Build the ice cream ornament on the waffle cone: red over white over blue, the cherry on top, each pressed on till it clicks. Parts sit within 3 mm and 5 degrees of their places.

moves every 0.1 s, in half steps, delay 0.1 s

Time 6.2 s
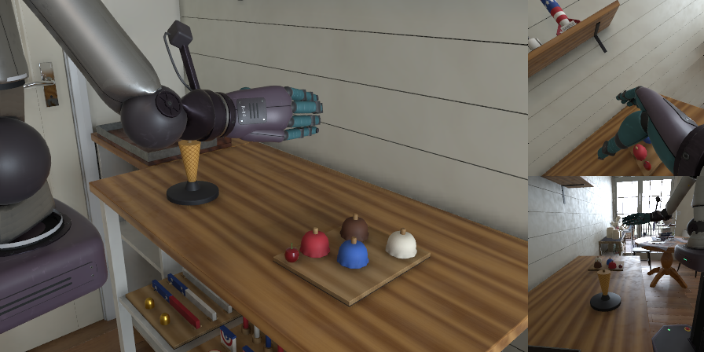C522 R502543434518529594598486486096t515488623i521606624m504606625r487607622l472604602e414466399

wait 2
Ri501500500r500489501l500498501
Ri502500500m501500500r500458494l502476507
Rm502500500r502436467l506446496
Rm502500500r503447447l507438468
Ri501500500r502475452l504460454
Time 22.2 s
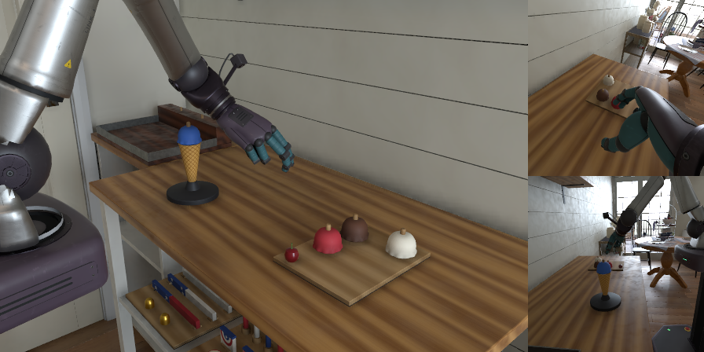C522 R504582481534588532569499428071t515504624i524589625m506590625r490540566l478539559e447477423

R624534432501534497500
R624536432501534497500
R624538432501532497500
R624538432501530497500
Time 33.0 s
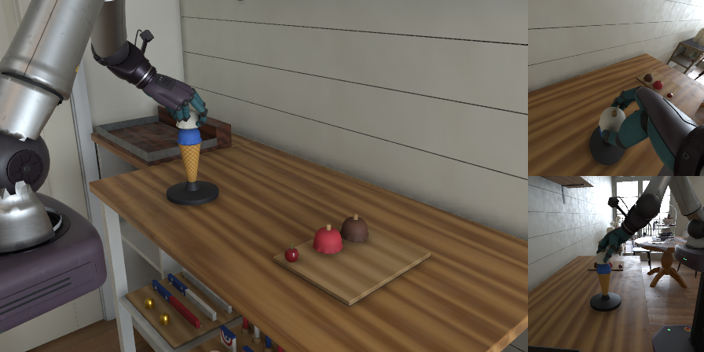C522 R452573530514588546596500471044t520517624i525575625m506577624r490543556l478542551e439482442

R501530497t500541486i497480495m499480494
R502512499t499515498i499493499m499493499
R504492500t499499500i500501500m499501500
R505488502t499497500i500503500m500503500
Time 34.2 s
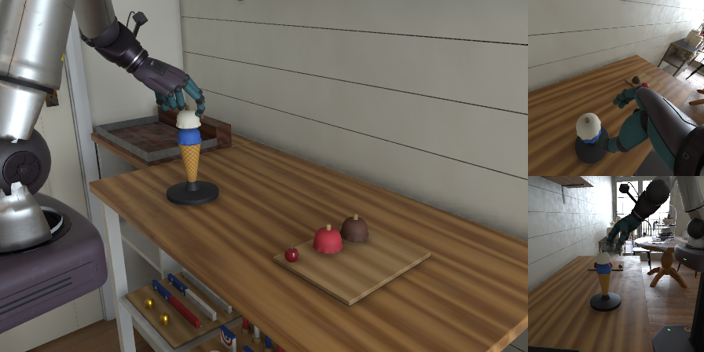C522 R453563512515588544594501465071t515503624i524589625m507589625r490541564l478540556e432472423

R600542392500534500500
R607550398500536500500r500500502l500500502e516498479
R611552403500538500500
R612554407500540500500
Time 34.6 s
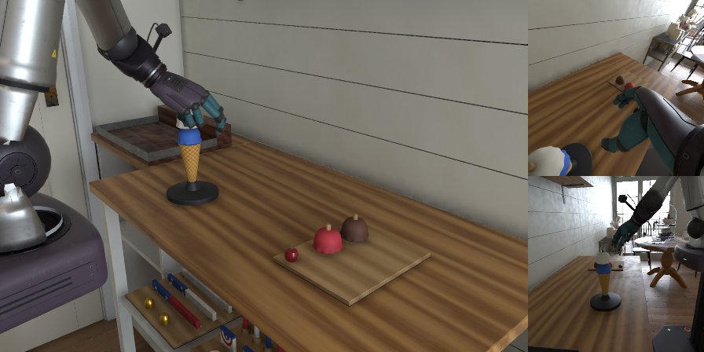C522 R467569498522588541587501451070t515504624i524589625m507589625r490541566l479540558e432470419

R613556409499542498500l500500501
R613556409499542498500
R614558410499542498500
R614558410499542498500
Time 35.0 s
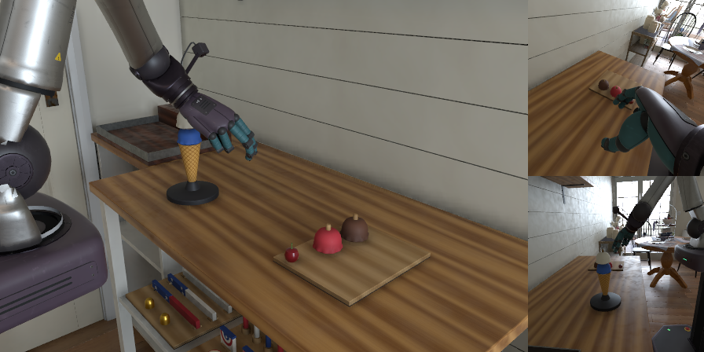C522 R487579482532588534573501432070t515504624i524589625m507589625r490541566l478540559e439473420

R614560410499540498500
R612562411500538500500
R611564414500536500500
R608564417500532500500
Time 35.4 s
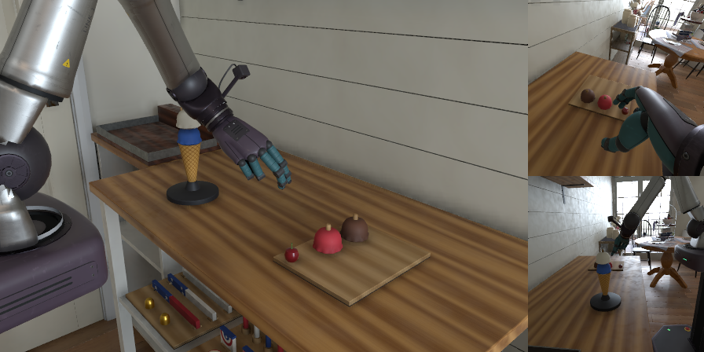C522 R503587470537588528559501419070t515504624i524589625m507589625r490541566l478540559e446476422

R599562422499528498500
R584554434499520498500
R567544445499514498500
R542530463
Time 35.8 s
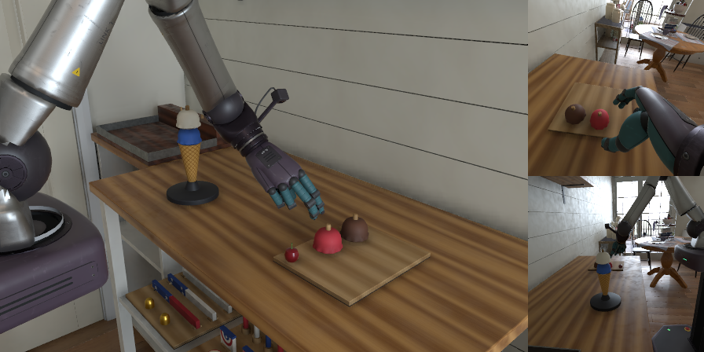C522 R518597459541588522547500412070t515504624i524589625m507589625r490541566l478540559e456482424

R522516479
hold
hold
hold
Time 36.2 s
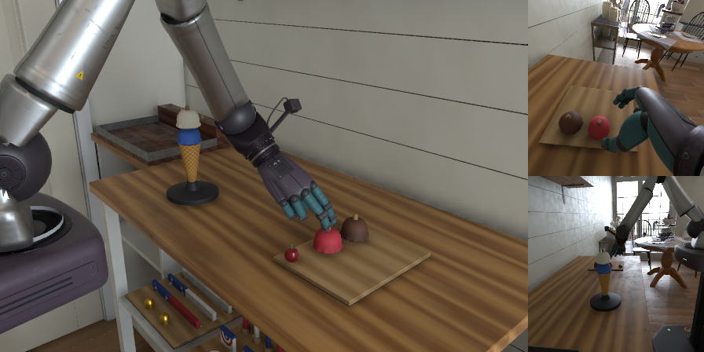C522 R522600455542588521545500411070t515504624i524589625m507589625r490541566l478540559e460484424

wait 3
R498498501
hold
hold
R514520510
R529540519
R537562525
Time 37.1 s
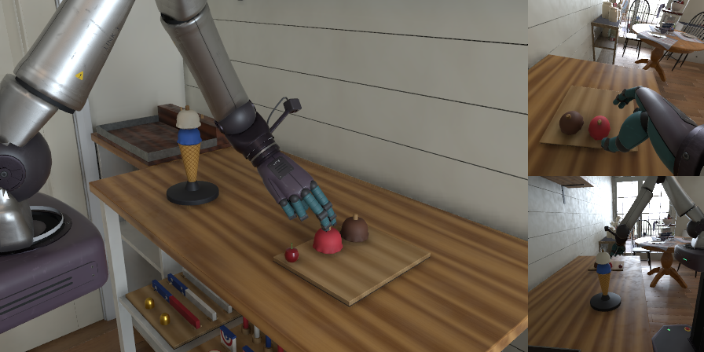C522 R523601456542588521545500411070t515504624i524589625m507589625r490541566l478540559e462486425

R536570523502500499500
R525566514
R513558506
R505538502e524532512
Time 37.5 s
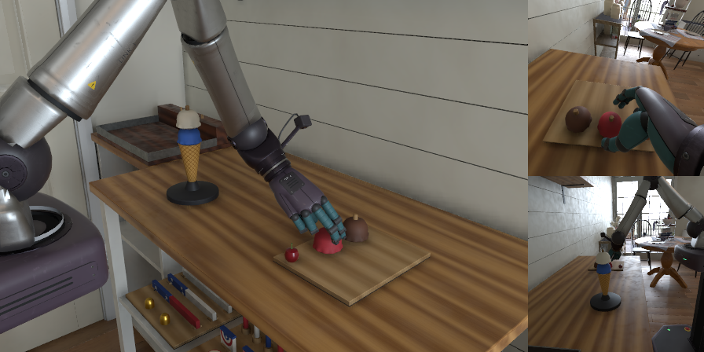C522 R528611460542588521545500411070t515504624i524589625m507589625r490541566l478540559e468494430

hold
hold
R499502498
hold
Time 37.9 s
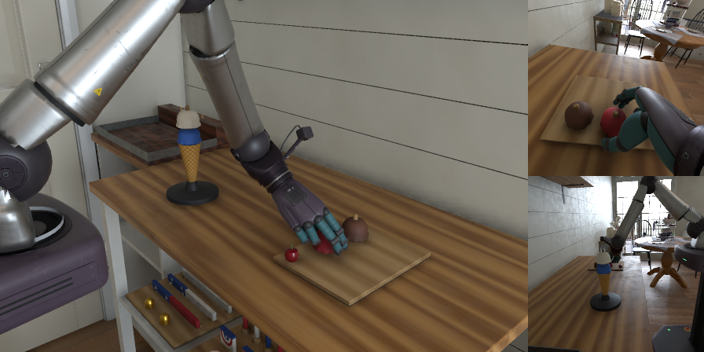C522 R529615460542588522545500411070t515504624i524589625m507589625r490541566l478540559e470496431

hold
Rt500507500i500494500m500494500
Rt500513500i500488500m500488500
Rt500513500i500488500m500488500
Rt500512500i500488500m500488500
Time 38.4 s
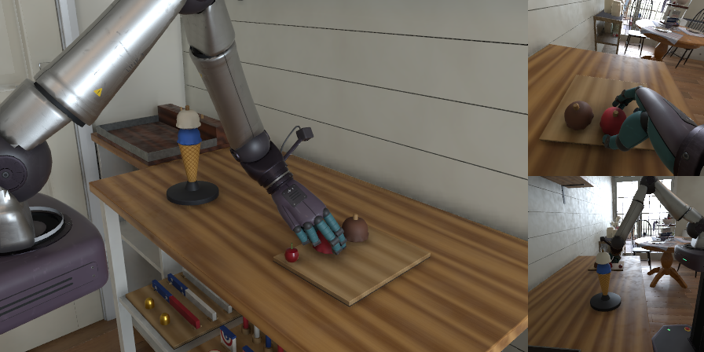C522 R529615460542588522545500411054t515512624i524581626m507582626r490541566l478540559e470497431

Rt500499500i500499500m500499500
Rt501519497i499493499m499491497r500500498l501500499
Rt503539489i498484497m499482494r500500497l501500497
Rt505552479i498476493m499475490
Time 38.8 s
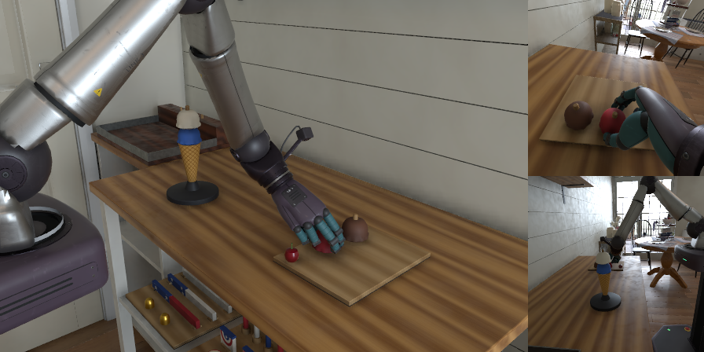C522 R528615460542588522545500411048t515515624i524577625m506579625r490541565l479540559e470497431

R497494499t505549480r500500497
R496472500t505551478i497472492m500471489r499500497l500500498
R493444503l500500498
R481412511500496500500r500500497l500501498
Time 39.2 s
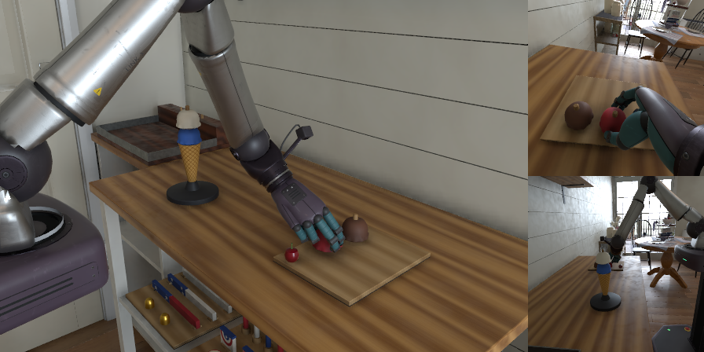C522 R528612460542588522545500411045t515517624i524576625m507578625r490541561l479540555e469495430

R468390523500492500500l501501498
R447382535500486500500t507551477r500501497l500501498
R431384545500480500500
R418394554500476500500r500501497l500500498
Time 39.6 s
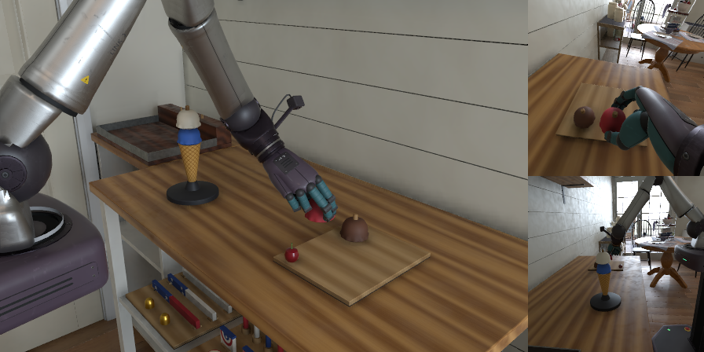C522 R523597464541588523549500413045t514517624i524576625m507578625r490541559l479541553e462487426

R409402560500472500500
R402410562500470500500
R398414564500466500500t506551478r499501499l500501499
R393418563500464500500
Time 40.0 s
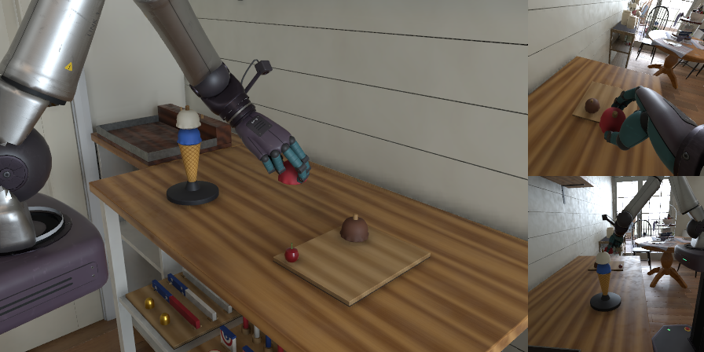C522 R507581475537588530563500422045t515517624i524576625m507578625r490542556l478541551e446476420

R393422561500464500500
R390424560500464500500t507550478i497474492m498472490r500501500
R388428561500464500500t507549479
R386430562501464502500
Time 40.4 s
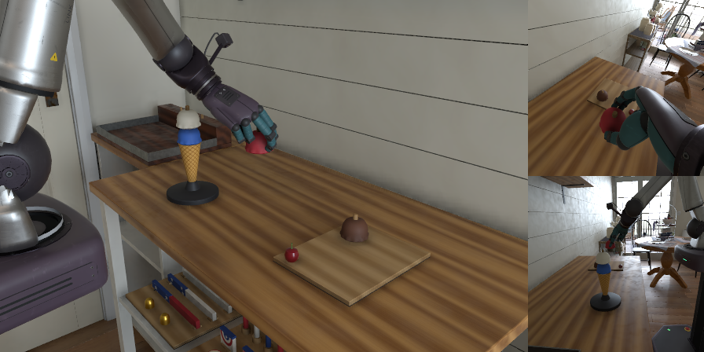C522 R491569485531588536577500436045t515517624i524576625m505578625r490543556l478542551e435471415

R385434562501464502500
R386438566500464500500
R385444571500464500500
R386452579500466500500t503549479i498474493m500474491
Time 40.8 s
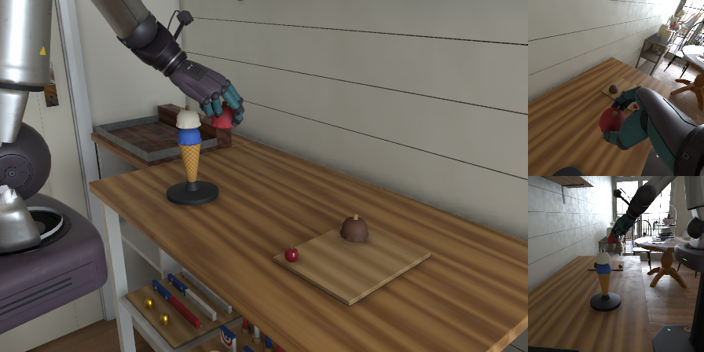C522 R473559496523588541587500451045t517516624i523576625m505577625r490543556l478542551e427468412

R389462584500468500500
R396472586500472500500
R406484584500476500500
R424492576501484502500
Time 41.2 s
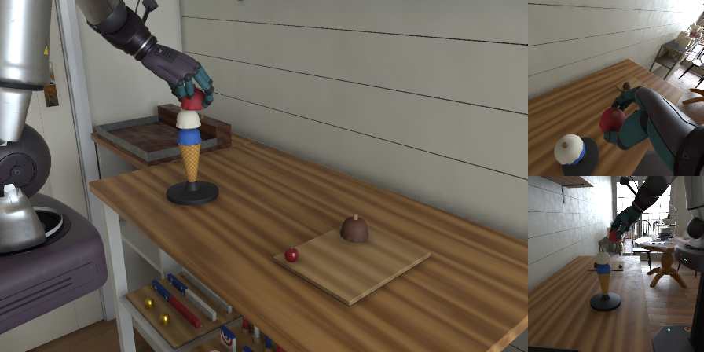C522 R458555508517588544593500464045t515517624i524576625m505578625r490543556l478542551e427469414

R438500564501490502500t504548480m501474491
R462502540
R480500520500496500500
hold
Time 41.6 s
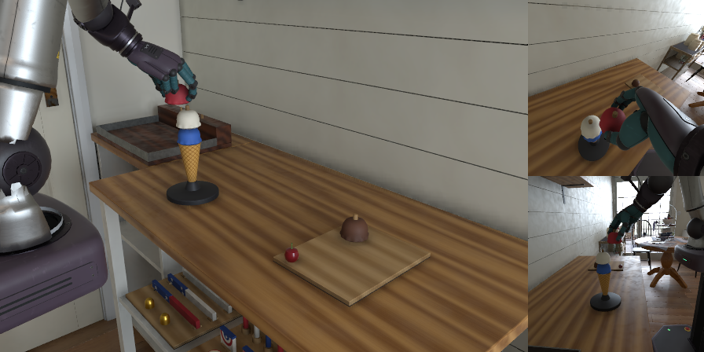C522 R449555518514588545595500469045t515517624i525576625m507578626r490543556l478542551e431471423

R497498499t505547481i497476493
Rt505547482
Rt505546482m499474491
Ri496476494
hold
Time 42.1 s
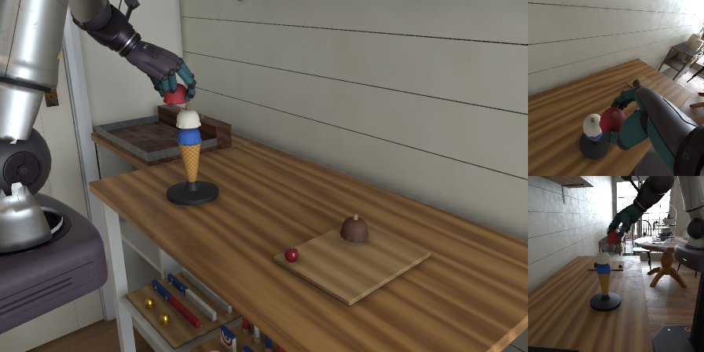C522 R448555518514588545595500470045t514517624i525576625m507578626r490543556l478542551e431472424

R502498495
hold
hold
hold
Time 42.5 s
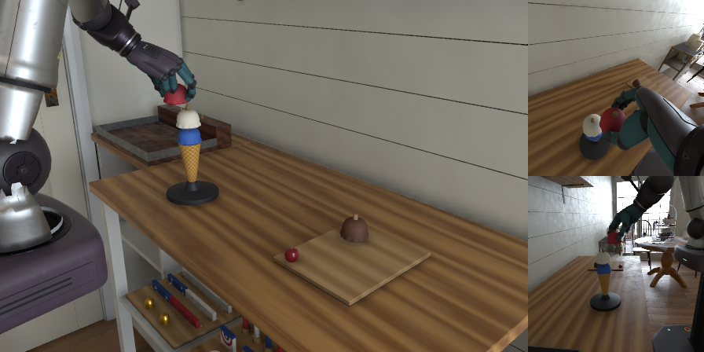C522 R448555518514588545595500470045t514517624i524576625m507578626r490543556l478542551e431472424

hold
R510502526
R518506553501500502500
R522514571499500503500
R521518569
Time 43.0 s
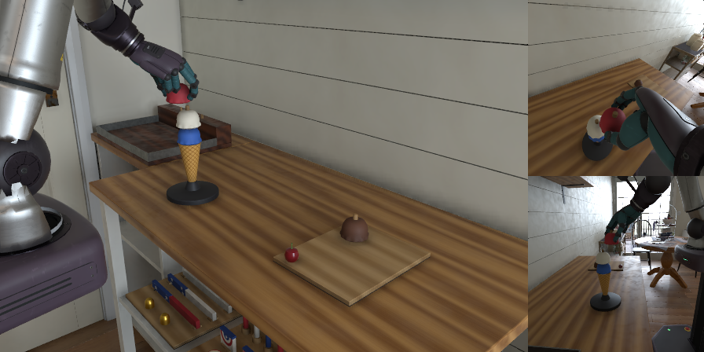C522 R450555523514588545596500470045t514517624i524576625m507578626r490543556l478542551e433473426

R513518546
R508514522
R504512505
R502512499
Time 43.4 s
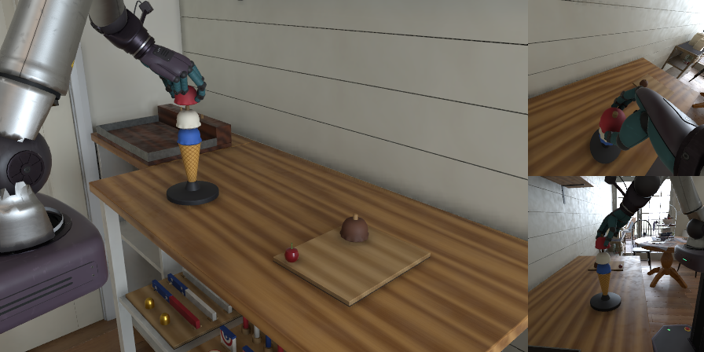C522 R452558530513589544595501470045t514517624i524576625m507578626r490543556l478542551e437478435

R501516497
R499516498
R499512496
hold
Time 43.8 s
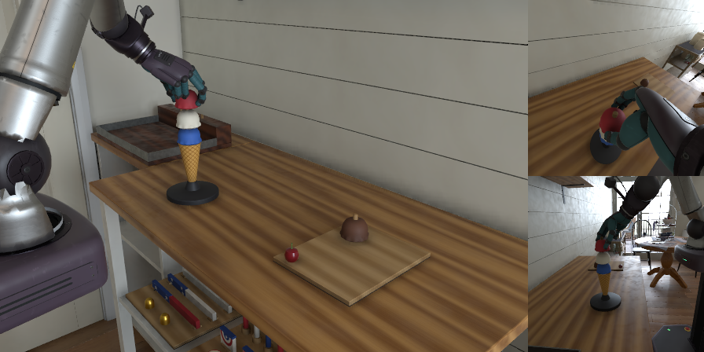C522 R452561530513589544595501470045t514517624i524576625m507578626r490543556l478542551e437478436

Rt506546482
hold
R501498497
hold
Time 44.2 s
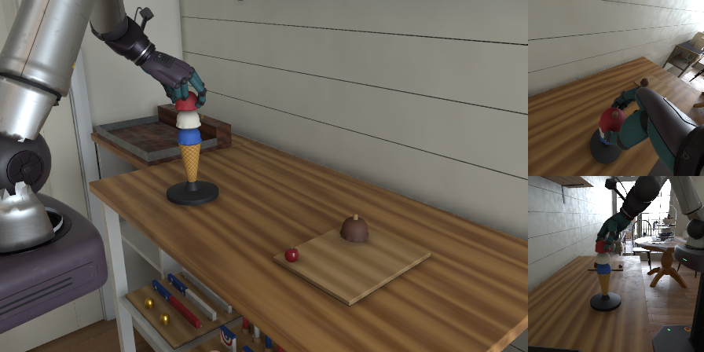C522 R452561530513589544595501470045t516516624i524576625m507578626r490543556l478542551e437478436

R501500497
R500510496
R498520494
R497530493
R495536493
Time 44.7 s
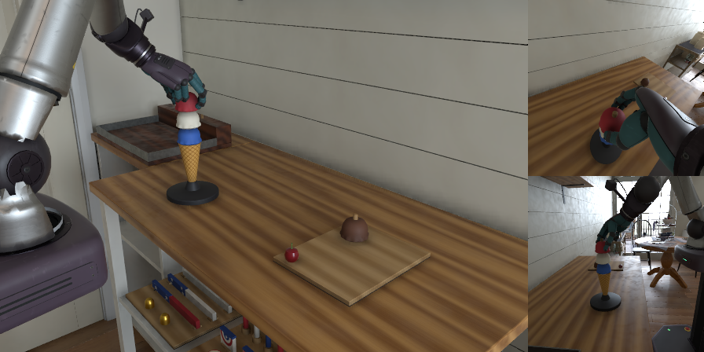C522 R452562530513588545595501470045t516516624i524576625m507578626r490543556l478542551e437479437

R495538493t504547481i497475493
Rt503549480i497474493m498473491
Rt503551478i496473492m498473490
Rm498472490
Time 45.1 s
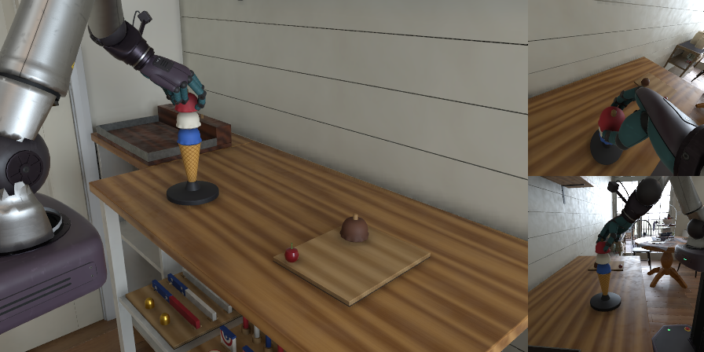C522 R452563530514588546596500470045t519517624i525576625m507578625r490543556l478542551e437479437

Rt502551477
hold
R499528498t500541486i497479495m498479493
R500510500t499515498i499492499m499492499
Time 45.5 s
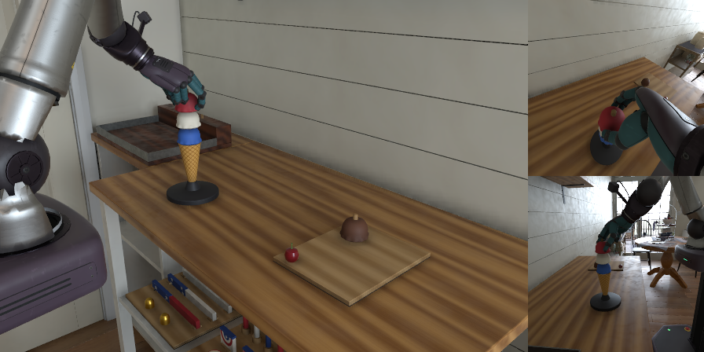C522 R452563530515588546596500470045t520517624i525577625m507577625r490543556l478542551e437479437

R503492501t500499500i500501500m500501500
R503488501t499497500i500503500m501503500
R499484498t500495499i500505500m501505500
R495466481t498488499i499512500m500512500r500498503l501498502
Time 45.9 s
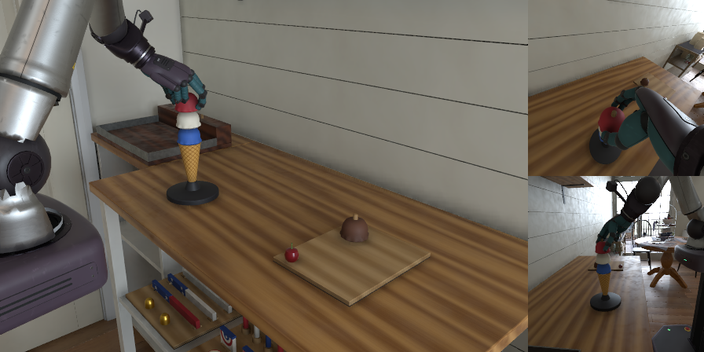C522 R452562530513589544595500470051t520513624i525579625m507580625r490543556l478542551e437479437

R489448455t496491500i499508500m499512500r500497504l501497503
R484438418501504502500t496496500i499503500m499504500r500498506l500499504
R486446390500508500500t497502500m499497500l500499503
R509478375500514500500r500500503l500500502
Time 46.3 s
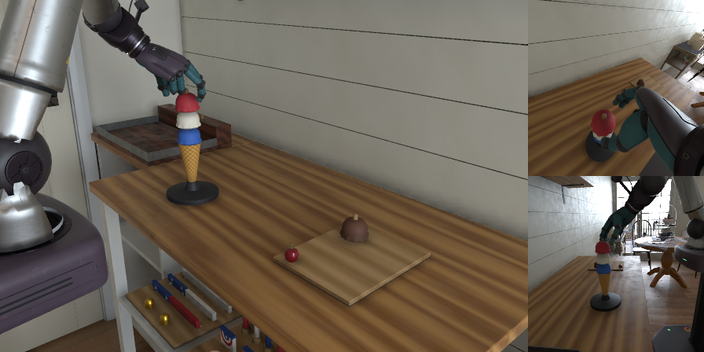C522 R450555523513589544595501470068t516505624i524587625m507590625r490540561l478540554e435475430

R534514370500522500500r500500502l500500502
R559544373500528500500r500500502l501500502
R572560379498534501500r500500502
R580568383498536501500r500500502l501500502
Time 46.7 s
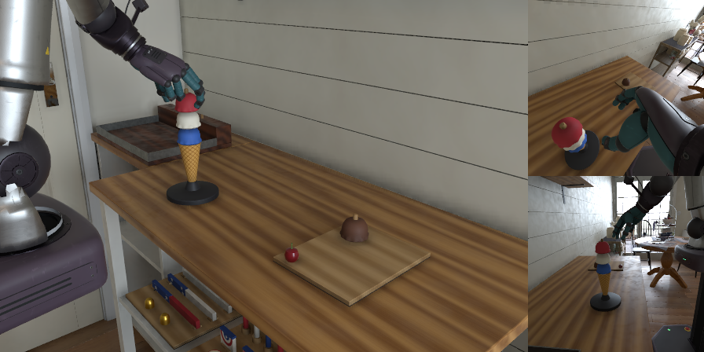C522 R455557504518588543591501459064t516507624i524586625m506586625r490540564l478539557e427469416

R583570386498540501500r500500502l500500502
R585572389500540500500e521502499
R585572391500542500500
R586574393499542498500
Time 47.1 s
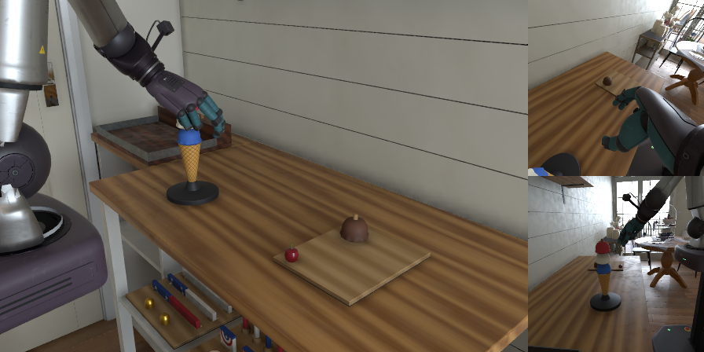C522 R468568487526589538581501442064t516507624i524586625m506586625r490540566l478539559e426468413

R586576393497542499500
R586576393497542499500
R584578394500542500500
R585578396500540500500
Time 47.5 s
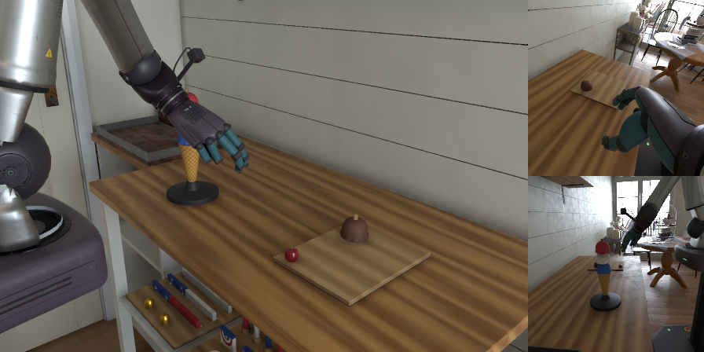C522 R483581469535589530564501423064t516507624i524586625m506586625r490540566l478539559e435471416

R585578396500538500500
R582574399499532498500
R576570405499528498500
R563560419499520498500
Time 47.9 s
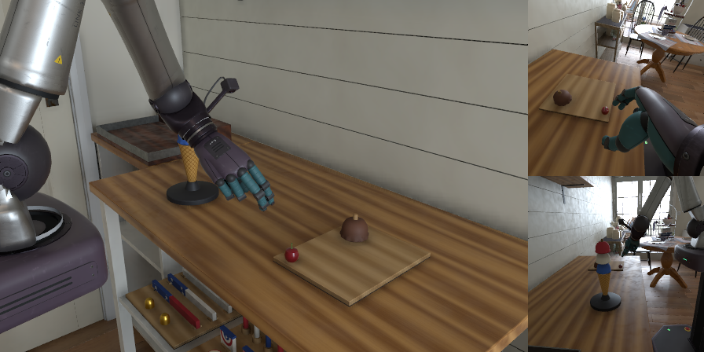C522 R495592455539589524551501414064t516507624i524586625m506586625r490540566l478539559e443474418

R550550434500514500500
R533532456500508500500
hold
hold
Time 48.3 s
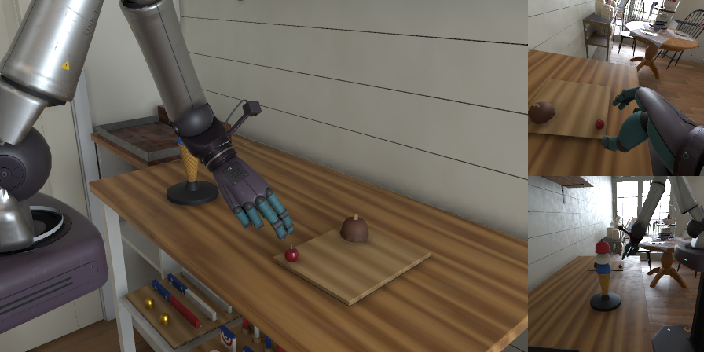C522 R503599445541589521544501410064t516507624i524586625m506586625r490540566l478539559e450477420

R500502496
hold
hold
hold
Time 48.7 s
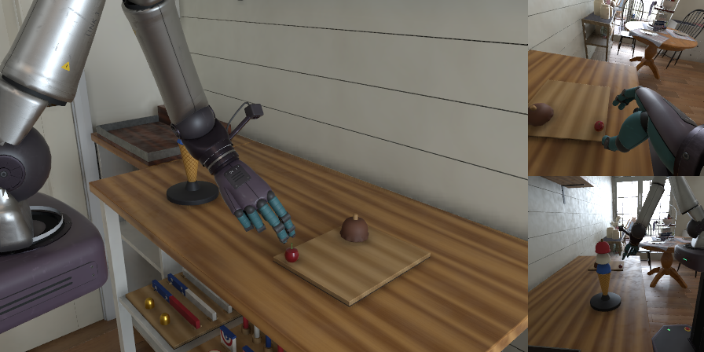C522 R503600444541589520543500410064t516507624i524586625m506586625r490540566l478539559e451478420

hold
hold
R498498501
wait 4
R517520506
R533540513
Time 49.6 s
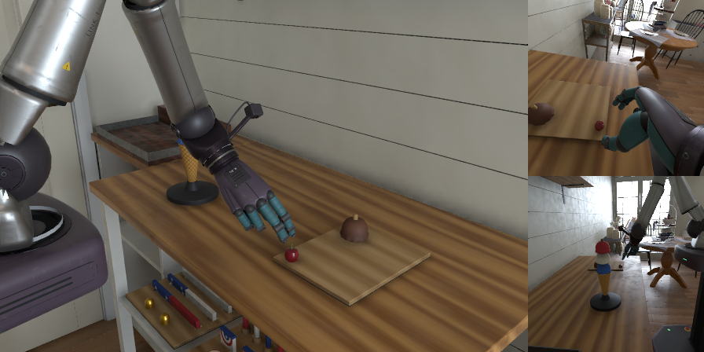C522 R503600445541589520543500410064t516507624i524586625m506586625r490540566l478539559e451478420

R543562518
R539572518
R526568512
R513558506
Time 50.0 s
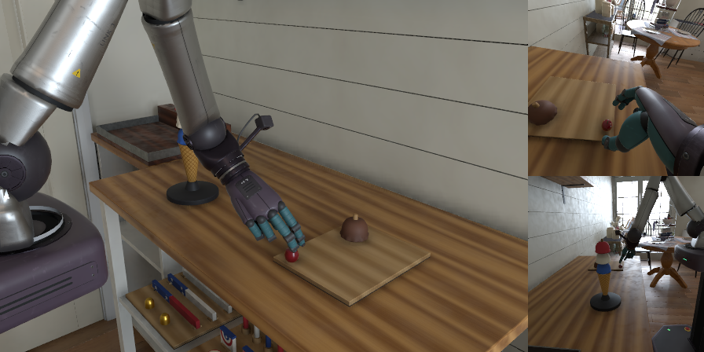C522 R509609447541589520543500410064t516507624i524586625m506586625r490540566l478539559e461486426

R504538500
R502522499
hold
hold
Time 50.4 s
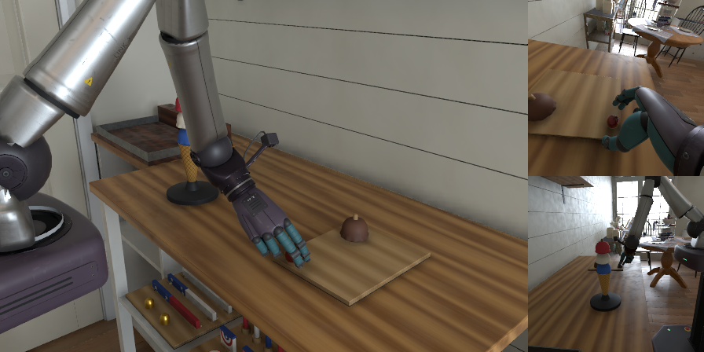C522 R510615448541589520543500410064t516507624i524586625m506586625r490540566l478539559e464490429

R499500498498500501500
hold
hold
hold
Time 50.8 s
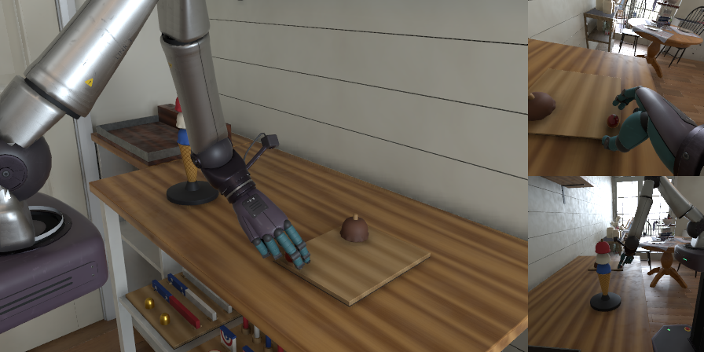C522 R510615448541589520543500410064t516507624i524586625m506586625r490540566l478539559e465490429

Rt499508500i500494500m500494500
Rt499514500i500488500m500488500
Ri500488500m500488500
Rt500511500i500488500m500488500
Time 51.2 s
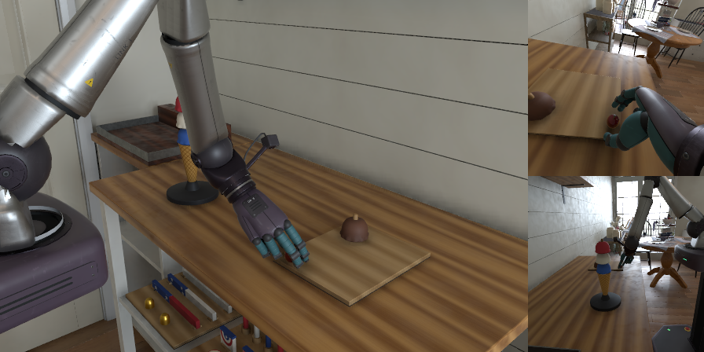C522 R510615448541589519543500410043t515518624i524576625m506576625r490540566l478539559e465490429

Rt500509500i500488500m500488500
Rt500508500i500488500m500488500
Rt500509500i500488500m500488500
Rt500509500i499494500m500495500
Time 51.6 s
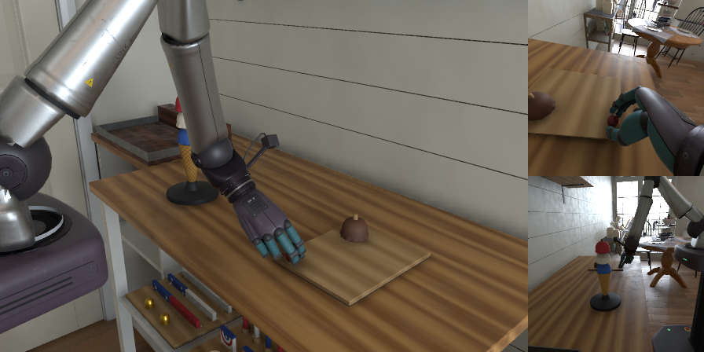C522 R510615448541589519543500410022t515526624i524564626m506564625r490540566l478539559e465490429

Rt500497500i499495500m500501500
Rt500504499i499498499m500497498r500500499
Rt501509497i499495498m500493497r500500497l501500498
Rt501511497i499497498m500494498
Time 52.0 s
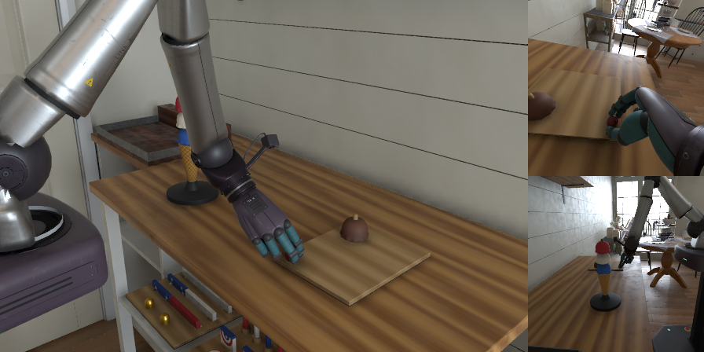C522 R510615448541589519543500410020t515526625i524560626m506563625r490540566l478539559e465490429

R499494498t501512497i499496498m500494498r500500497l501501497
R498472501i499496499r500500497
R493442505l501500498
R484410515502496499500r500500497l500500498
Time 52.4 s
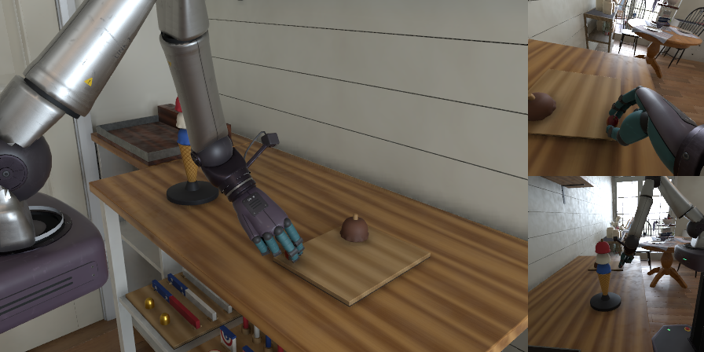C522 R510612448541589519543500410019t515527624i523560625m506562625r490540562l479540556e463488428

R473386525500492500500
R462376540500484500500r500500497l500500498
R452374554500478500500
R441380565500474500500t500512497i500495498m500493498r500501497l500501498
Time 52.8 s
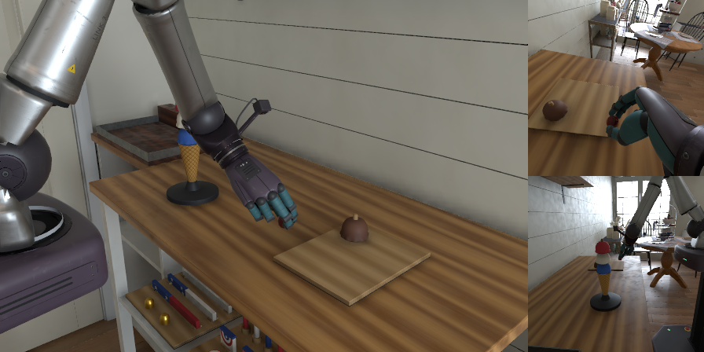C522 R506597453540589522548500412019t515527624i523560625m506562625r490540559l479540554e453480422

R435386571500470500500t500514496i499494498l500501498
R428392576500468500500t500515496m499492497
R424396577500466500500t501515496r499501499l500501499
R421400579500464500500t501513497l500501499
